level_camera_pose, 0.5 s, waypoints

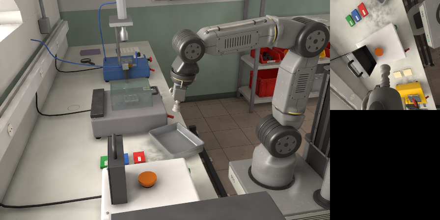R 20 417 791, -17 98 7, 98 18 -7, 40. Camera 791, -2 47 88, 100 3 0
R505604448483598507598518493040

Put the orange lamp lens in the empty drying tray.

R485645442474596494594526523040
